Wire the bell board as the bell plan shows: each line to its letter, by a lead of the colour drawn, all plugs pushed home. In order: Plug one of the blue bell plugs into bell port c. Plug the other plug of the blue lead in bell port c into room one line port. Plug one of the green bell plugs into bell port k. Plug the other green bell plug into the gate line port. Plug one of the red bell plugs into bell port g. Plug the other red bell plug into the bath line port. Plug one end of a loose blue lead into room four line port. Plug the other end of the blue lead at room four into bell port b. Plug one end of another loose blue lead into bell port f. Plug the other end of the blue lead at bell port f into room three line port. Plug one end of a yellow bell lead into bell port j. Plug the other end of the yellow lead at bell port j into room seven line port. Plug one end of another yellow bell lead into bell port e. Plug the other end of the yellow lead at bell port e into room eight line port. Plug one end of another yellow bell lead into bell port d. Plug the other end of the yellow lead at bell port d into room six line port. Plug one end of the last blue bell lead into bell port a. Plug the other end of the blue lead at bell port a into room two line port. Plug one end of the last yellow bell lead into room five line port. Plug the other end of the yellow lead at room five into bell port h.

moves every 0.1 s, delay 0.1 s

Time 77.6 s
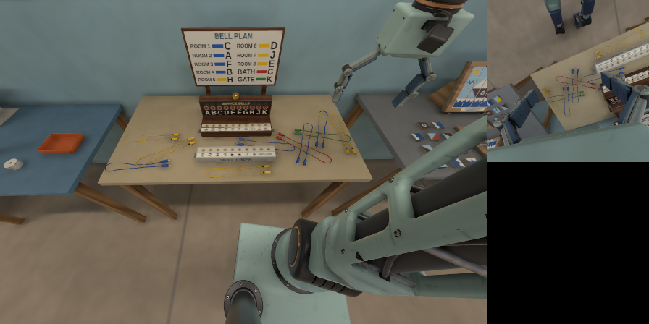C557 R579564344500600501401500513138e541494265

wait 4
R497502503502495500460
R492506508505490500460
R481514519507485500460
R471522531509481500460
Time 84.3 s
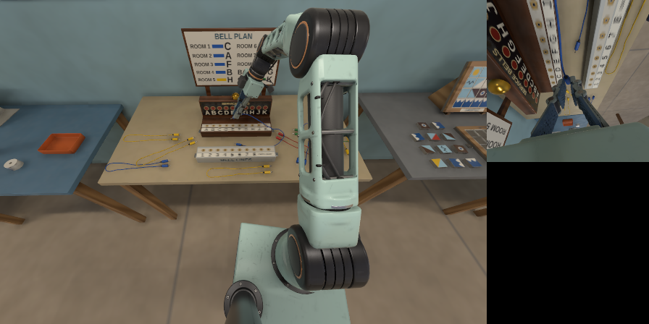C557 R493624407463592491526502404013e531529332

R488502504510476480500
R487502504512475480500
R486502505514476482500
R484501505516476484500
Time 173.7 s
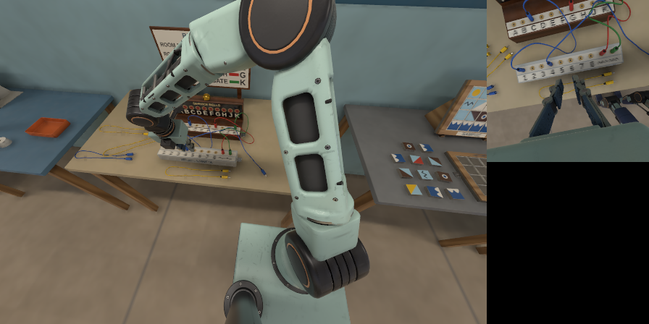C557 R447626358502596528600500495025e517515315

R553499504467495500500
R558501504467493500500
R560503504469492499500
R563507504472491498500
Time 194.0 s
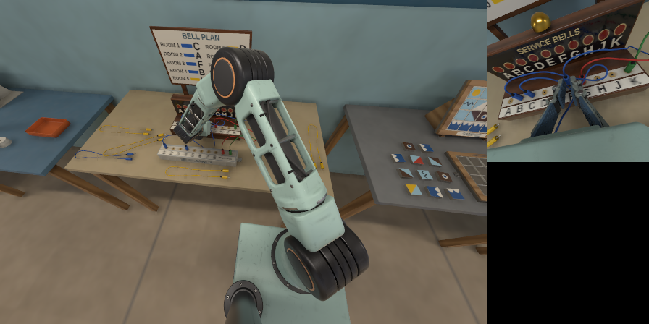C557 R455648414507561579599504488013e500540330

R500504500
R500506500
R500506500499500500500
hold
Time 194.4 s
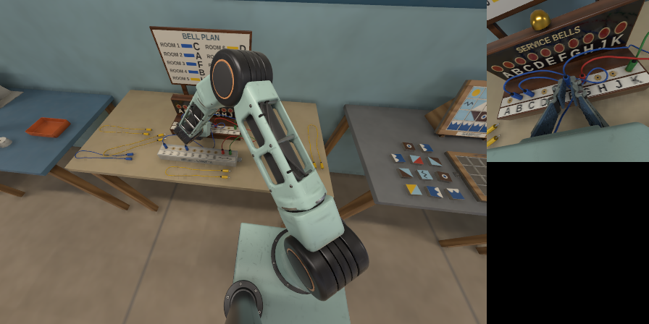C556 R455649414507561579599504488013e500540330

hold
R500506499
R500509499
R500512499e500508505
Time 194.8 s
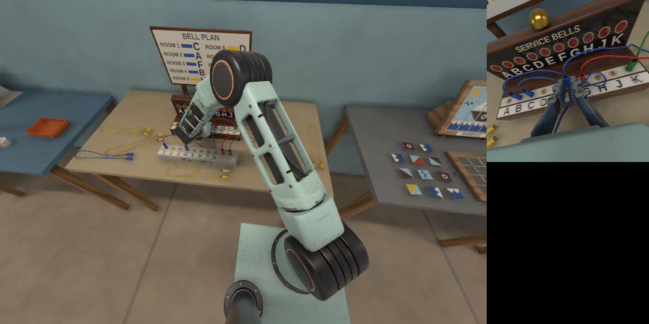C556 R455649414507561579599504488013e500541331

R500513499
R500513499
hold
R500505499
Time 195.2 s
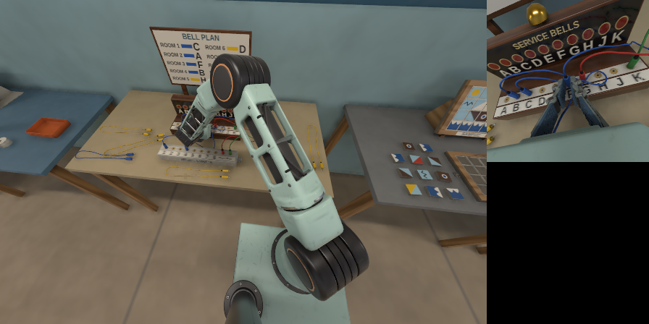C556 R455652414507560580599504488013e499543332

R500504499
R500503499
hold
hold
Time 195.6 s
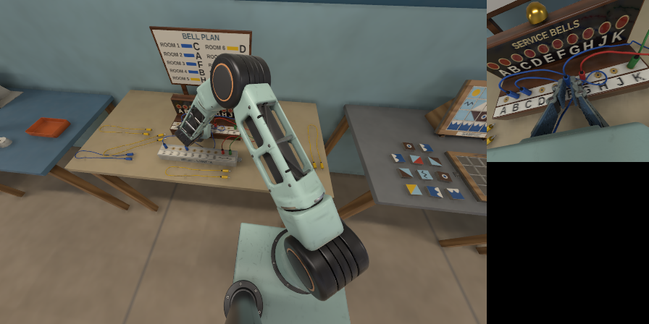C556 R455651414507561579599504488013e500543331

R500503499499500500510
hold
hold
hold
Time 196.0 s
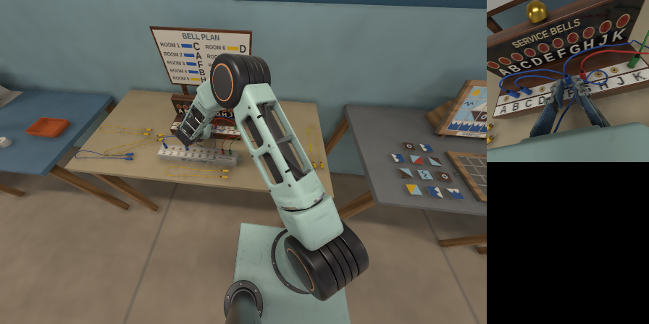C556 R455652414507561579599504488022e500543331

R500499495
R499492487
R497481478
R497471472
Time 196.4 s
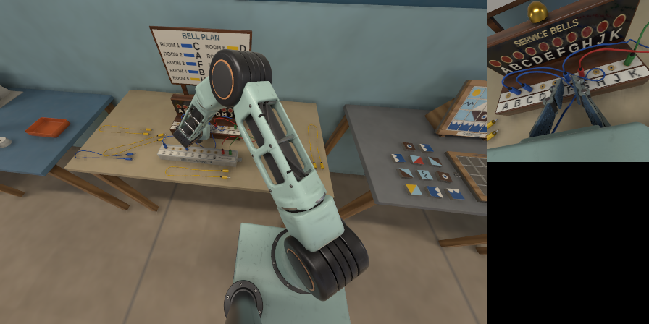C557 R454649410507561579599504488023e500541330

R501464471498501499500
R510456473497503499500
R527460478495504498500
R547475482493505498500e533467481
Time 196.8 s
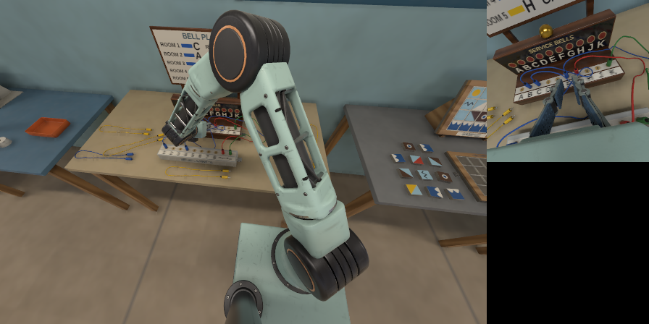C557 R457633398509563577599503486023e504526321

R560487486490506499500e539471484
R566494488488506501500
R566498488484506502500
R567501488480507504500
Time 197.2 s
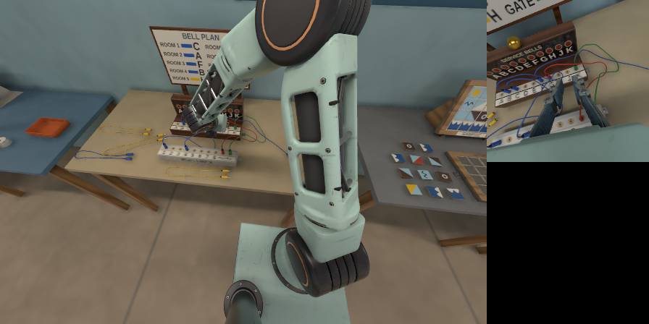C557 R483628391514575565598500478023e519513312

R564502490477506506500
R564503491474506507500
R562504492472506508500e559508510
R562506492470505509500e565520520
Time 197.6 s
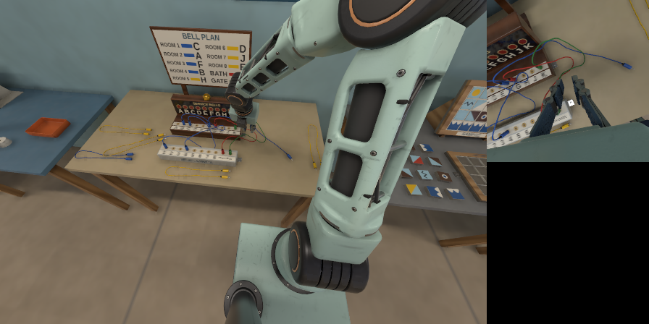C556 R511629386511593534595500469023e539507307

R562507492468505511500
R561508492468505513500
R561510493467505514500
R561512493467505514500
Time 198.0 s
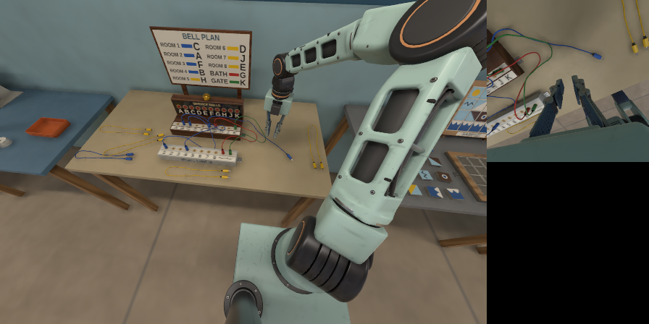C557 R537632383495599488593500463023e565519317

R554517493470504513500
R544524495473504512500
R530528497477503510500
R515530498483502507500
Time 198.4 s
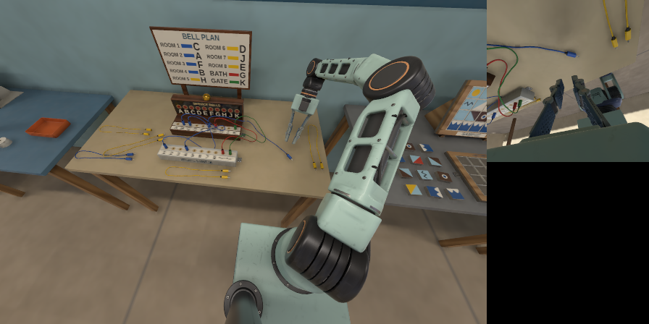C557 R558640380474582449590501456023e580547332

R506524499490501504500
R502512499495500501500
hold
hold
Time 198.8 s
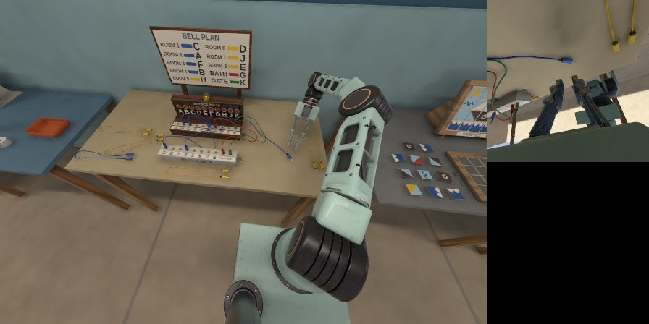C557 R561647380469573439589500455023e578567340

hold
hold
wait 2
R500494500501506500500
R500486500501513500500
